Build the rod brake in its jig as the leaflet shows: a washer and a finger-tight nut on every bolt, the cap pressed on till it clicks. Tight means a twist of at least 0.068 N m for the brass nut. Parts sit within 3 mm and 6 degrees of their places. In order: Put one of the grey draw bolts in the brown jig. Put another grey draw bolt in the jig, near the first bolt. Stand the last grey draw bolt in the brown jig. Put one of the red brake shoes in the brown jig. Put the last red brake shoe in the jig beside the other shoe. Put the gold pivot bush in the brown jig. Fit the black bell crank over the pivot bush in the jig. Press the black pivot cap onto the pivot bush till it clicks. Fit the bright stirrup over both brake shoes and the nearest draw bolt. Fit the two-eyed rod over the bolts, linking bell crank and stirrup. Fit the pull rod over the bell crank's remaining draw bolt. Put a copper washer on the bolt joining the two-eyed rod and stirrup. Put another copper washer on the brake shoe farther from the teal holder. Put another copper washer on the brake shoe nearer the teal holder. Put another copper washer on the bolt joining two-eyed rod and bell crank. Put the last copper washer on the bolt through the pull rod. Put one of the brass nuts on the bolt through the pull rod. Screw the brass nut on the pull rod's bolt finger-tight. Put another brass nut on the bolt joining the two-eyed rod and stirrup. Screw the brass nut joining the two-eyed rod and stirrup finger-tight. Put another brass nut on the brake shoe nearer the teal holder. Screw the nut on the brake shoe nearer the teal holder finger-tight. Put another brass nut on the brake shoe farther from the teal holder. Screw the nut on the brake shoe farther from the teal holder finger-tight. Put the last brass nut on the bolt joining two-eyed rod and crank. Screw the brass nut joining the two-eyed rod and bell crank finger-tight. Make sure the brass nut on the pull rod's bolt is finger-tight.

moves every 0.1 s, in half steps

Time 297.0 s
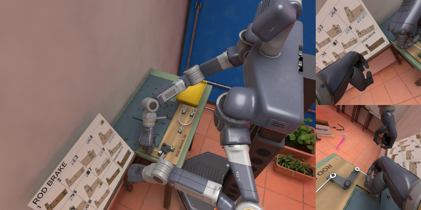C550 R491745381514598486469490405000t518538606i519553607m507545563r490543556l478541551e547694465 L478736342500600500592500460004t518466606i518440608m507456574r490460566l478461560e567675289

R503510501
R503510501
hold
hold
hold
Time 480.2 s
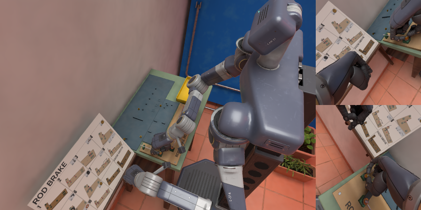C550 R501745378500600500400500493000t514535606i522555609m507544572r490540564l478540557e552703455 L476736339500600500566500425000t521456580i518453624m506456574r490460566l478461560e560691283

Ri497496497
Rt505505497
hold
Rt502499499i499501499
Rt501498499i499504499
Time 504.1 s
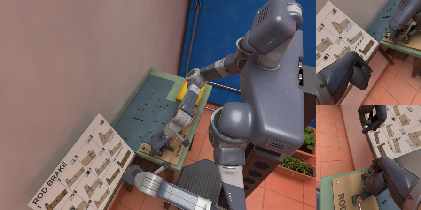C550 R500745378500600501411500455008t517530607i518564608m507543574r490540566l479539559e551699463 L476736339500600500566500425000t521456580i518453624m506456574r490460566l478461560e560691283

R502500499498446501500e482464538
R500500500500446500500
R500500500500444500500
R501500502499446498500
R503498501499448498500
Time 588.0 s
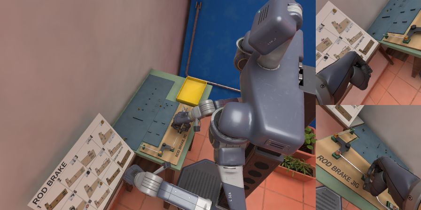C550 R527746413499600501404499528002t518531607i519554608m507544574r490540565l479539559e627712428 L476736339500600500566500425000t521456580i518453624m506456574r490460566l478461560e560691283

Rt500506497i500497497m500500497r500500497
Rt500505498i501496498m500500497l501500497
Ri501495497m500500497r500500497
Ri501495498m500500497r500500497l501501497
Rm500500497
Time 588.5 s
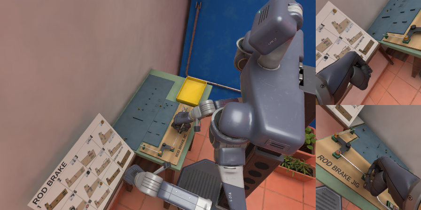C550 R528746413499600501404499528000t518534606i519555608m507544569r491540561l479540555e627712428 L476735339500600500566500425000t521456580i518453624m506456574r490460566l478461560e560691283

Rm500500497r499500497l500500498
R501500502499502498500t500505497i501493496m500500497l500500498
R503500501499516498500t501510495i502488493m500500497r499501498l500501498
R503500501500532500500t502515491i504484489
R503500501500538500500m500501498r500501499l500501499
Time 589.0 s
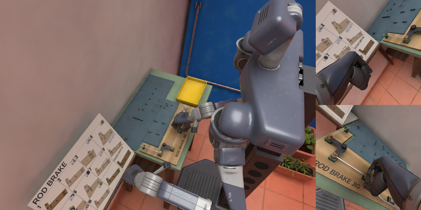C550 R528746413499600500410499543000t517534606i519554608m507544565r490541558l479541553e625713428 L476736339500600500566500425000t521456580i518453624m506456574r490460566l478461560e560691283

R504500500498540501500t502516491i503483489m500501498r500501498l500501499
R504500500500540500500
R504500500500540500500r500501499l500501499e460514502
R504502498499540498500
R504502500499540498500e449514507
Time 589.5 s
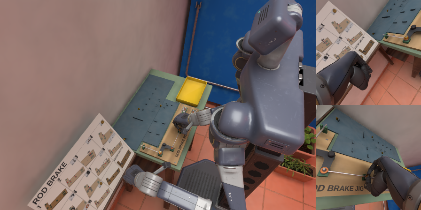C550 R528746413499600500432499573001t516534607i519555609m507545563r490542556l478542551e614717429 L476736339500600500566500425000t521456580i518453624m506456574r490460566l478461560e560691283

R506502499499538498500e470504480
R506502499499540498500e491494447
R506502499499540498500
R506502498498536501500
R506502498498522501500
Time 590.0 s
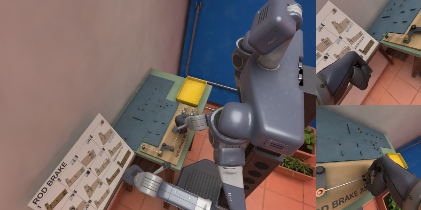C550 R528745413499600501460499591001t515534607i519555609m507545563r490542556l478542551e610715417 L476736339500600500566500425000t521456580i518453624m506456574r490460566l478461560e560691283

hold
hold
hold
R503500501500500500500
Rt506516491m500500499r500501499
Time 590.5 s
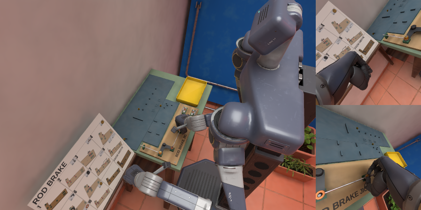C550 R528745413499600501463499593001t515534607i519555609m507545563r490542556l478542551e610714415 L476736339500600500566500425000t521456580i518453624m506456574r490460566l478461560e560691283

hold
hold
R503500501500500500500
hold
hold
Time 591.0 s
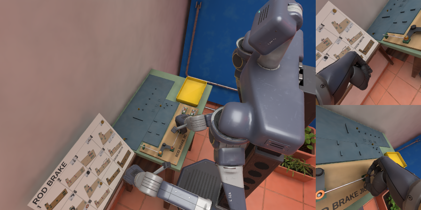C550 R528745413499600501463499593001t517534607i519555609m507545562r490543556l478542551e610714415 L476736339500600500566500425000t521456580i518453624m506456574r490460566l478461560e560691283

hold
Rt504515491
Rt502508497i502491495
Rt499500500i500500501
Rt499498500i499502500
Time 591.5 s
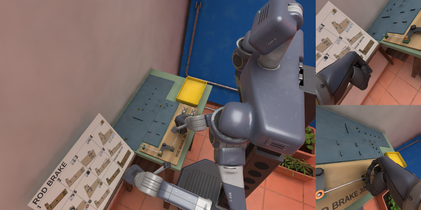C550 R528745413499600501463499593001t517534607i520555610m507545562r490543556l478542551e610714415 L476735339500600500566500425000t521456580i518453624m506456574r490460566l478461560e560691283

Rt500496501i499504500
Rt500495500i499504499
Rt500494501i499509499m500499503r500499502l500499502
Rt501499499i499507499m500499506r500499504l500499503
Rt501502499i499504499m499500507r500497505l501498505
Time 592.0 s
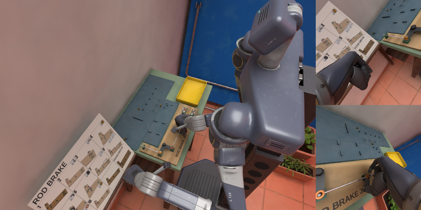C550 R528745413499600501463499593011t517528607i518564608m507544567r490542559l478541553e610714415 L476736339500600500566500425000t521456580i518453624m506456574r490460566l478461560e560691283

Rm500500506r500499506l500499503
Rm500500506
Rr500500504l501499503
hold
Rr500500502l501499503
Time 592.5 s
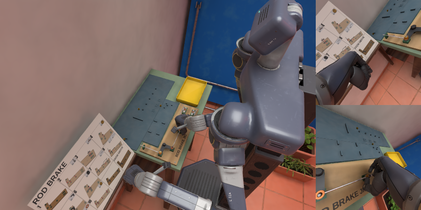C550 R528745413499600501463499593008t518530606i518564608m507544573r490540565l479539559e610714415 L476736339500600500566500425000t521456580i518453624m506456574r490460566l478461560e560691283

hold
Rm500500501r500500501l500500501
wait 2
R503500501498494501500
R504502498497486499500
R504502498499472498500e510508535
R503502501500458500500e522506545
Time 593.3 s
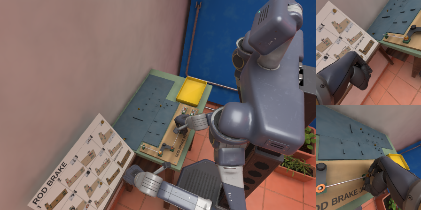C550 R528746412500600500452500588008t518530606i518564608m507544574r490540566l479539559e611716420 L476736339500600500566500425000t521456580i518453624m506456574r490460566l478461560e560691283

R503498501498450501500
R503498501498448501500e541494530
R503498501500446500500
R503500501500444500500
R501500502500444500500
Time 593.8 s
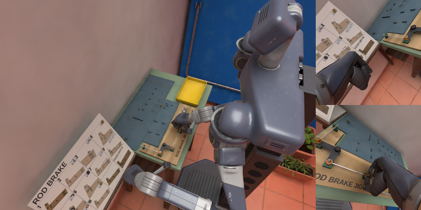C550 R528746412500600499416501554008t518530606i518564608m507544574r490540566l479539559e622714427 L476736339500600500566500425000t521456580i518453624m506456574r490460566l478461560e560691283

R503500503500446500500
R503500503498448501500
R501500502499450503500
R501498502501456502500
R503498501500464500500
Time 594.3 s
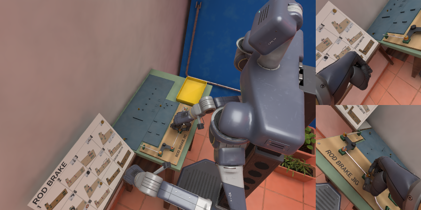C550 R528746412500600499400500508008t518530606i518564608m507544574r490540566l479539559e629711429 L476736339500600500566500425000t521456580i518453624m506456574r490460566l478461560e560691283

R501500502500472500500
R501500502500482500500t500501500i500499500
R503500501500490500500t500505500i501495500
hold
Ri501495500
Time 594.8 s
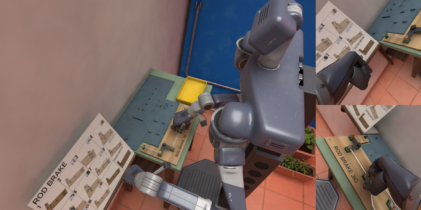C550 R528746412500600499400500493003t518534606i518560608m507544574r490540566l479539559e629711430 L476736339500600500566500425000t521456580i518453624m506456574r490460566l478461560e560691283

Ri501495500
Rt500497499i500499499
Rt500500498i500497497m500500498r500500499l500500499
Rt500502498i500496497m500500497r500500497l500500497
Rm500500497l501500497
Ri500496499m500500497r500500497
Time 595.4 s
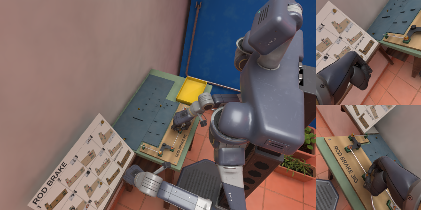C550 R528746412500600499400500493001t518535605i519557607m507544571r490540563l479539557e629711430 L476736339500600500566500425000t521456580i518453624m506456574r490460566l478461560e560691283

Rt501503499i501496499m500500497r500500497l501501498
Rm500500497l500500498
Rt500503499i501495498m500500497r500500497l500500498
Rm500500497r500500497l500500498
Rt500503499m500500497l500501498
